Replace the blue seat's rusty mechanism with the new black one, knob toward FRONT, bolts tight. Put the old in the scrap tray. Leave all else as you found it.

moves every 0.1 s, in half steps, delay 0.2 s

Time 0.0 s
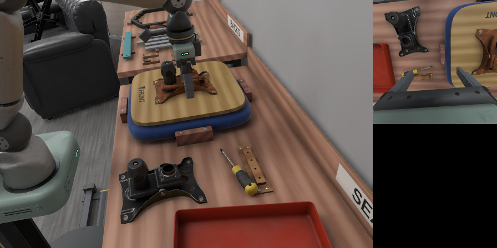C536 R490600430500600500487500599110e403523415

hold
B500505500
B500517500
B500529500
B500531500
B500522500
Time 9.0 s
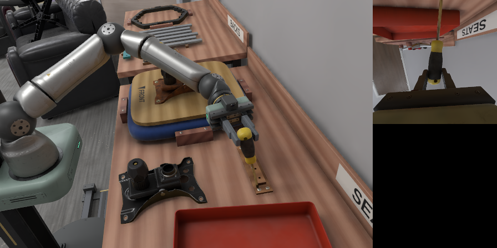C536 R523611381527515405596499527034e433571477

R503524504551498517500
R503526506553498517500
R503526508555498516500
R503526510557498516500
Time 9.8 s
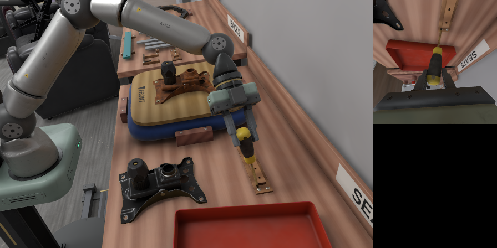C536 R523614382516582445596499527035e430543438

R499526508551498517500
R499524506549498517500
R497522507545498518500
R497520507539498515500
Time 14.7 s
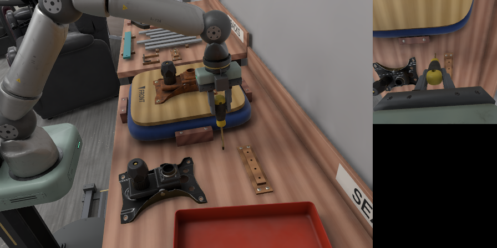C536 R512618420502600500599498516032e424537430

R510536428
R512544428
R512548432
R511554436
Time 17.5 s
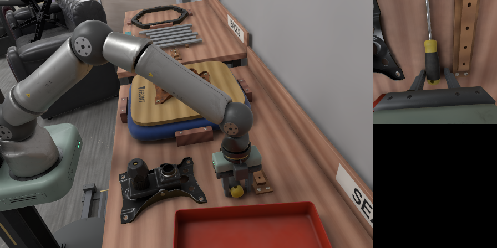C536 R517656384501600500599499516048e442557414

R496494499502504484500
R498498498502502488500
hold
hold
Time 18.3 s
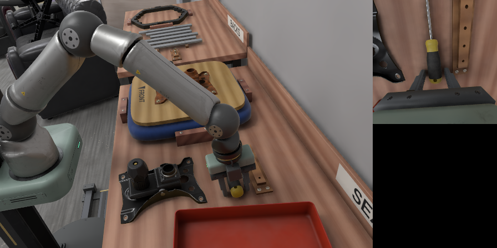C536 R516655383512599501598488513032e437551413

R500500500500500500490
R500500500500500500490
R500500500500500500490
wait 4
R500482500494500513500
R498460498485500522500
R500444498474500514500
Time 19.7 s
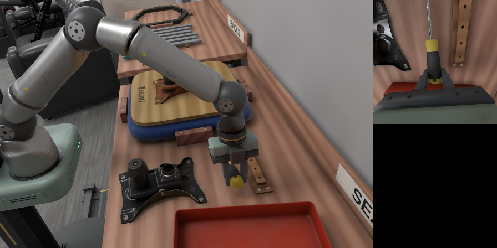C536 R516642383503598479599500514032e436548427

R499418496440502493500
R501420494436502491500
R501426496434500491500
R501434496434500491500
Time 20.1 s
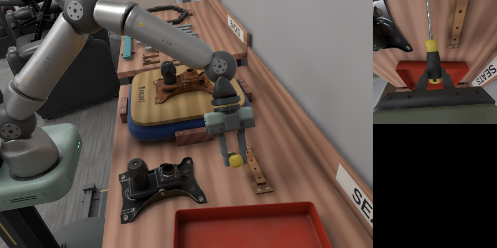C536 R516625381508580440599500513032e431547448

R502444498436500491500
R500460500440500493500
R500472500446500492500
R500486500452500493500
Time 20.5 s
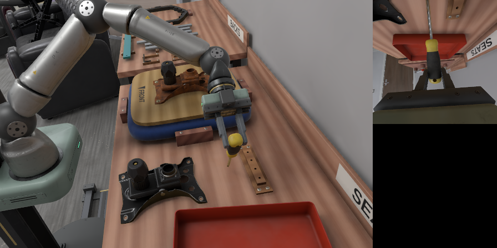C536 R516611381512542410599500513032e431560469

R500498500461500496500
R500506500473500498500
R500510500484500498500
R500516500
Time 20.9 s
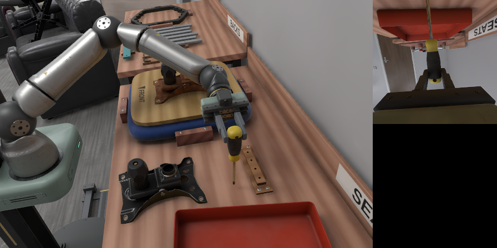C536 R517609381513510401599500513032e433577480

R500520500
R498512498500500500500
R500510498
hold
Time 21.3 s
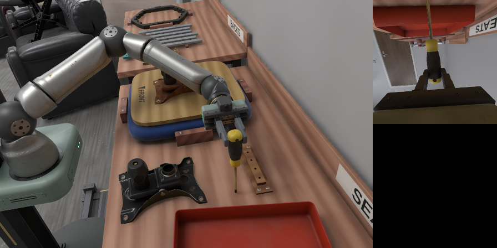C536 R516611381513505401599500513032e434581482

hold
R500512500512500502507
R500514500527500504500
R500516500537500505500
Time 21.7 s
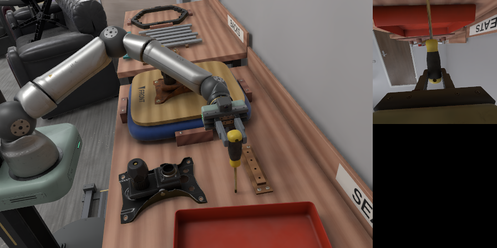C536 R517611381514507401599500514032e434579481

R500518500541500506500
R500518502546500509500
R500520502552500509500
R501520504556500508500
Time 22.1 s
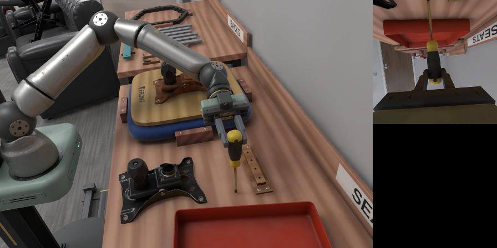C536 R516613380513535407599500513032e432563471

R501522506558500508500
R501522506558500510500
R499522506560498509500
R499520508560498507500
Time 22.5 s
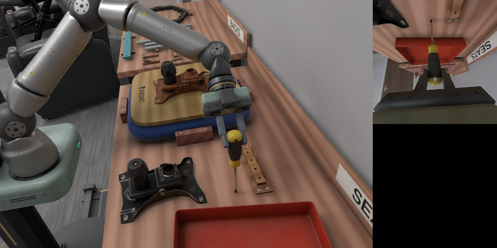C536 R516614381509568428599500513032e430547452

R499520510558500508500
R499518510554500508500
R499518508554500508500
R499516508550498507500
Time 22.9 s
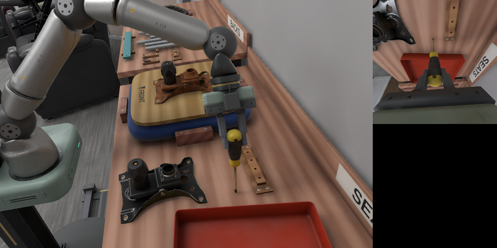C536 R516616382505593464599500513032e430542434

R499514508546498507500
R499514508539500506500
R499512506533500505500
R499512506521498503500
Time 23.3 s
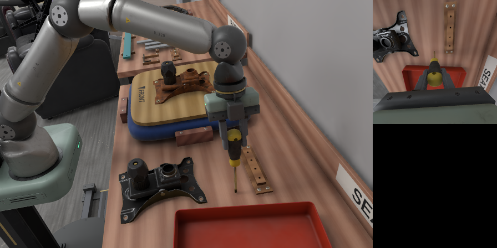C536 R516616383501600490599500513032e432544421

R501512504
R501512504504500501500
hold
hold
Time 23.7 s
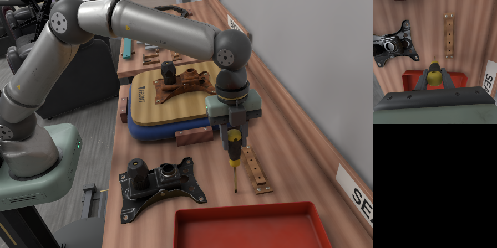C536 R516616383500600499599500513032e433545418

hold
R501508504
R500500502e501490494
R500486502e501476494
R500466500e499464496
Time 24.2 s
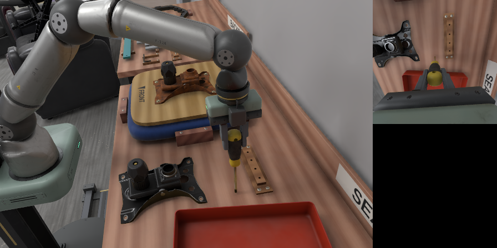C536 R516616384500600499599500513032e433544417

R500452502e498458500
R500448502e498456500
R500454502e500458500
R500458500e500460500
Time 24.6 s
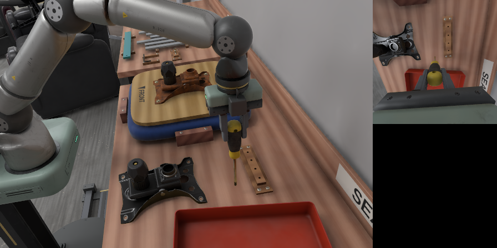C536 R516606384500600500599500513032e433536417

R500460500e500462500
R500462500e500462500
R500462500e500462500
R500464500e502462500
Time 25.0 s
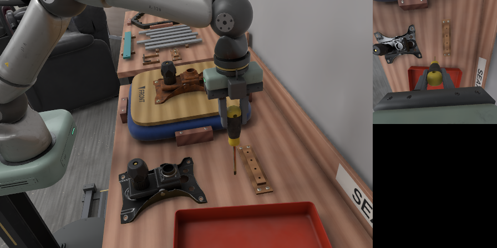C536 R516598384500600500599500513032e432527417

R500462500e502462500
R500462500e500462500
R500462500e500462500
R500462500e500462500
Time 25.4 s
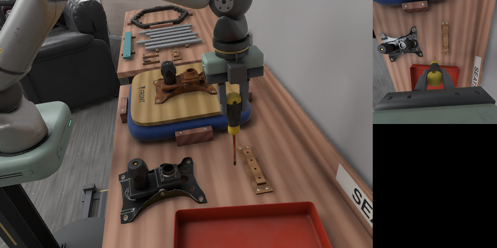C536 R516589384500600500599500513032e432519417

R500462500e500462500
R500464500e502462500
R500464500e502462500
R500470500e502462500
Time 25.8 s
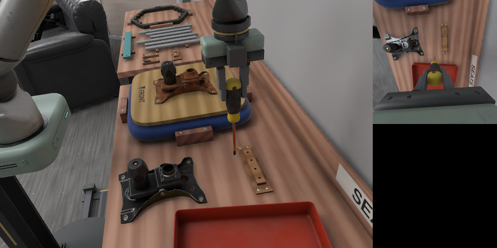C536 R516580384500600500599500513032e433510417

R500482500e502472500
hold
hold
hold
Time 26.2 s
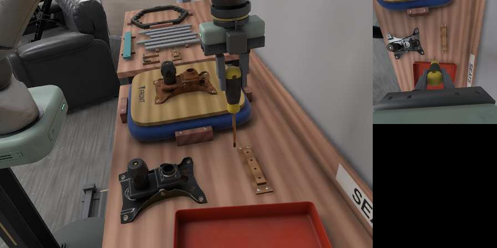C536 R516577384500600500599500513032e433504417

hold
hold
R499490522500490500490
R497484547500482500500
R494494572500474500500
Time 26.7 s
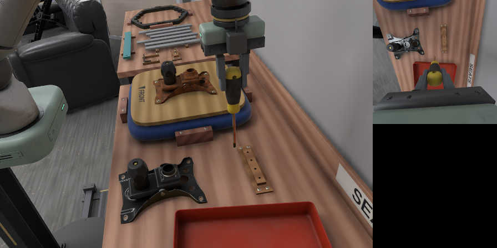C536 R516577384500600500599500514032e432504417

R494508586500470500500
R496514596500468500500
R494516600500466502500
R494514598500466502500
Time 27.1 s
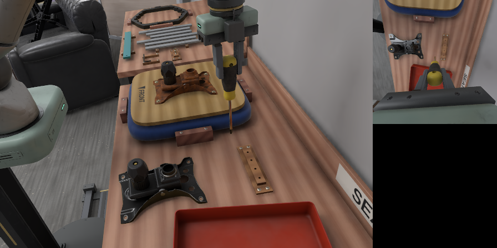C536 R515577401500600500594500534031e429500425

R492514598502466500500
R492514598502466500500
R494516596500466500500
R496516598500466500500
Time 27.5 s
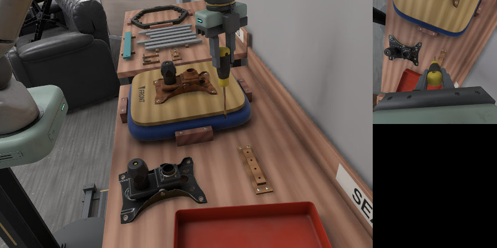C536 R513581425500600500580500560031e427498432

R494514598500468500500
R494514598500468500500
R494516598500466500500
R494516598500466500500
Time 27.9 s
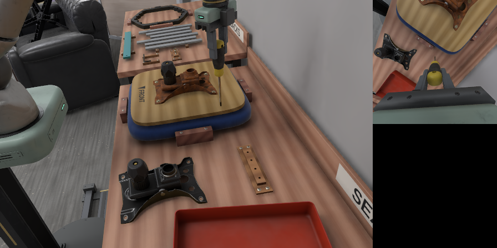C536 R513584444500600500564500576031e426499439

R494516596502466500500
R494514594502468500500
R493514590500470500500
R495514579500472500500
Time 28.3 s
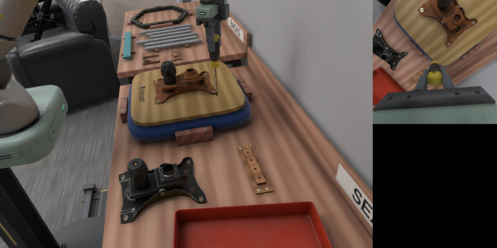C536 R511588468500600500540500592031e428502446

R497514565500478500500
R498520543500486500500
R498524525
R499516510
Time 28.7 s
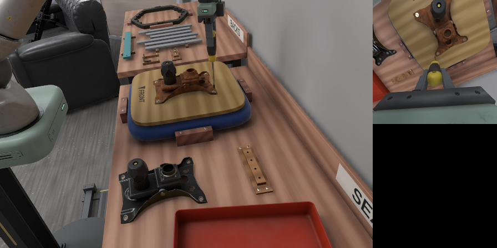C536 R510591482500600500524500597031e430507452

R498506502
hold
hold
hold
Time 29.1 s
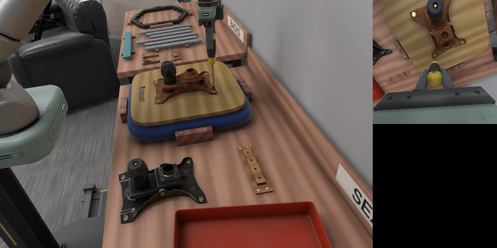C536 R510594484500600500523500597031e430507453

R500504500
R498508500
R498512500
R498510500500492500500
R500506500500452500500
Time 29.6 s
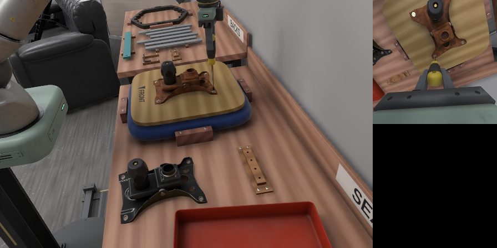C536 R510595484500600500523500597031e430508453

R500506502500412500500
R500506502500394500500
R500502502500390500500
R500502502502390500500
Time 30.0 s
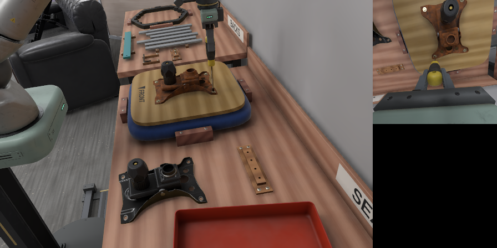C536 R510596484500600499469501595031e432508450

R500502500502390502500
R498502502500390500500
R498502502500390500500
R498502500502392500500
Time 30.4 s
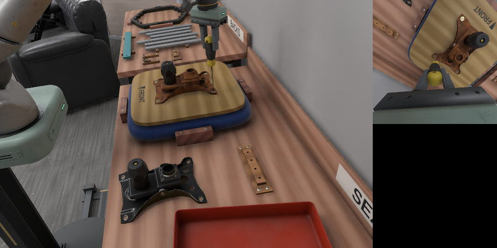C536 R510596485500600500413500550031e434508445

R498502498502392502500
R498502500500390502500
R498502500500390500500
R498502498502390502500
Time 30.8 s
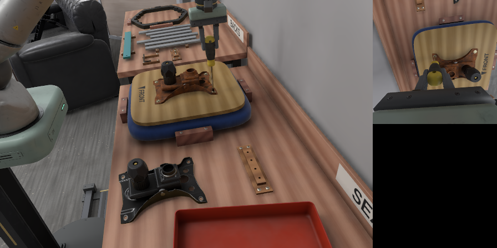C536 R509596485500600499409500459031e436509439

R497502496502392502500
R498502498500392502500
R498502498500392500500
R500502498500390502500
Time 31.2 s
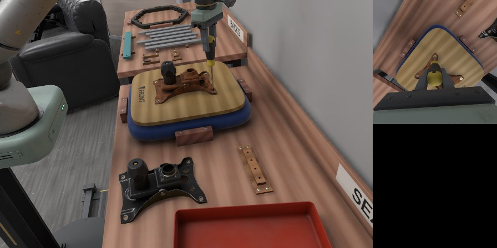C536 R509596484501600500459500409031e438511434

R499502496500398502500
R500502498500438502500
R500504498500478500500
hold
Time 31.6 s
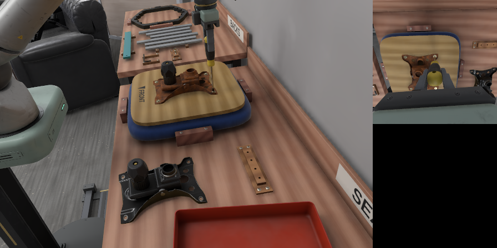C536 R509596484501600500533500406031e440513429

hold
R502494500
R502488502500510502500
R500488502500552500500
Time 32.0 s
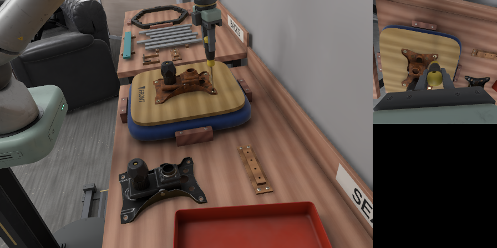C536 R509596484501600500538500407031e440513429

R500496502500596500500
R500498502500614500500
R500498502500616500500
R500498502500616500500
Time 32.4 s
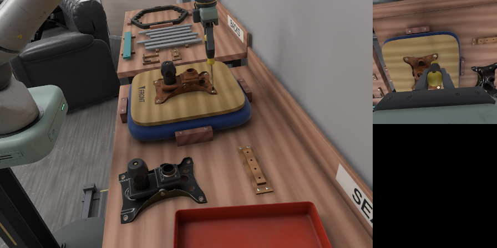C536 R509594484500600500478500402031e438511433

R500498502498616500500
R502500500498618500500
R502500500500618500500
R502498500500618500500
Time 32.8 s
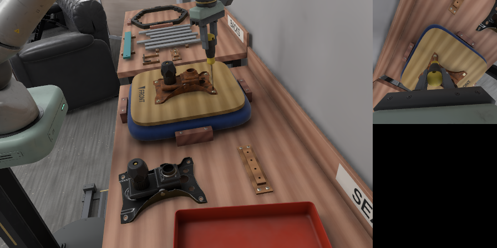C536 R509594485500600500416500446031e436509439

R502498502500616500500
R502500502500616498500
R502500498500618498500
R500500498500618500500
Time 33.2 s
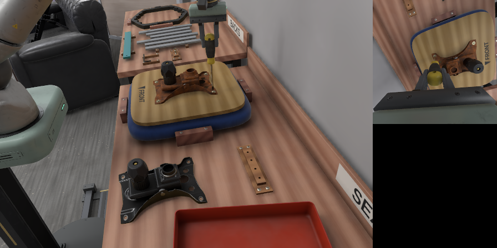C536 R510594485500600500405500532031e433508445

R500500498500618500500
R502500498500616500500
R500500498500616500500
R500500498500618500500
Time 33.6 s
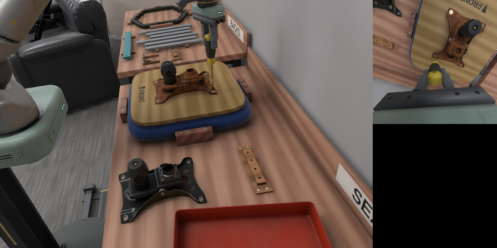C536 R510594484500600499466500594031e431507451

R500500498500618500500
R500500498500618500500
R498500498500616500500
R498498498500616498500
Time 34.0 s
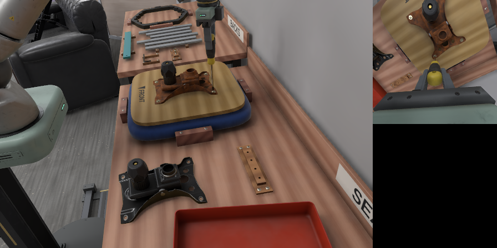C536 R510594484499600500562500578031e429508456

R498498498500618498500
R498500500500618500500
R498500500500616500500
R498500502500616500500
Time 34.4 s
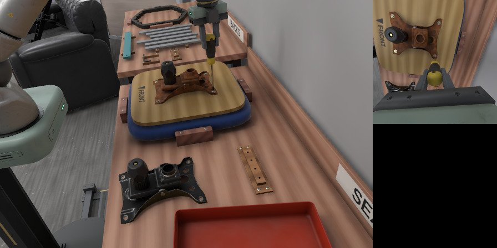C536 R509594484500600500599500512031e426508462

R498500502500618498500
R500500500500618498500
R498500500500610500500
R498508500500568500500
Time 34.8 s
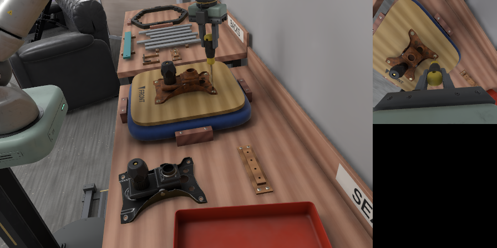C536 R509594484500600500563500422031e423510468

R500514500500514500500
R502510500500452500500
R502504498500406500500
R502502498500386500500
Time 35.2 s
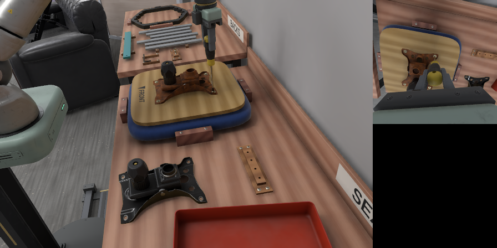C536 R509596484500600500552500414031e424511469

R502502498500382500500
R502502500500382500500
R502502500500384500500
R502502500500384500500
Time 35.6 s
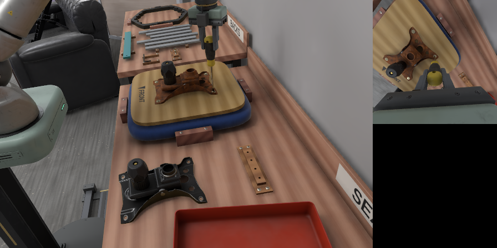C536 R509596484500600500599500486031e426509463

R502502500500382500500
R502502502500382500500
R502502502500382500500
R502502502500384500500
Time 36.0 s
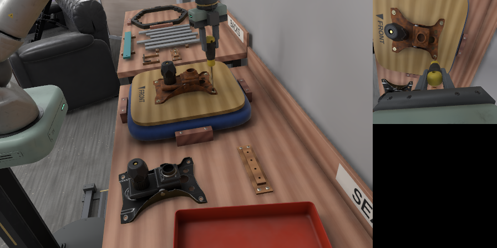C536 R509596484500600500580500560031e428508457

R502502502500382502500
R502502502500382502500
R500502502500382500500
R498502502500382500500
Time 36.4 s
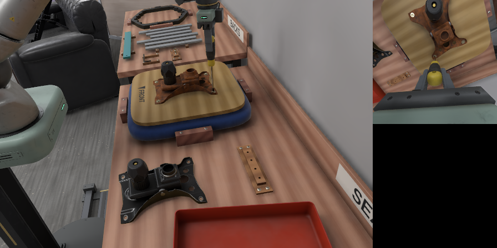C536 R510596484500600500503500600031e431508451

R498502502500384500500
R500502500500384502500
R498502500500382502500
R498502500500382500500
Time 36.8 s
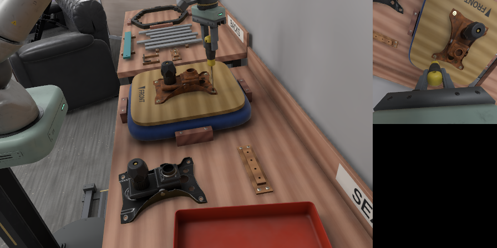C536 R509596485500600499424501565031e433508446

R498502500500384500500
R498502500500382502500
R498502498500382502500
R498502498500382500500
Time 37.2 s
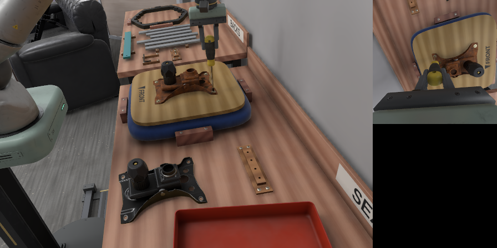C536 R509596485500600500405500470031e436509440

R498502498500384500500
R500502498500384502500
R500502498500382502500
R500502498500382500500
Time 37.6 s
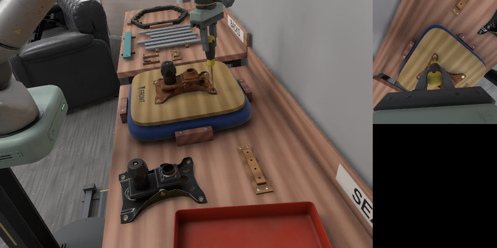C536 R509596484500600500453500412031e438511434

R500502498500392500500
R502502498500432500500
R502502500500476500500
R500502500
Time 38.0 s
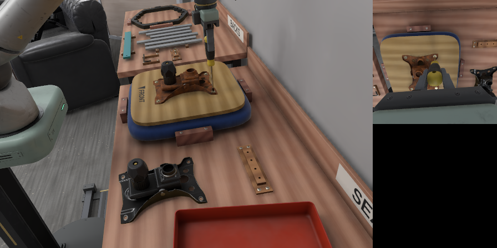C536 R509596484500600500533500406031e441514429

hold
hold
R500494500
R500488500500508500500
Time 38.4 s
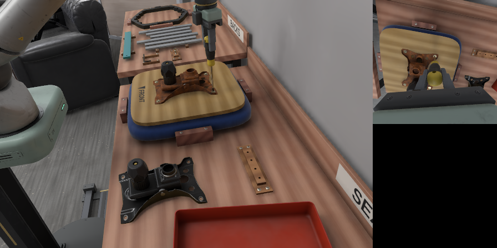C536 R509596484500600500537500407031e441514429

R500488502500550500500
R500496502500596500500
R500498502500614500500
R500498502500616500500
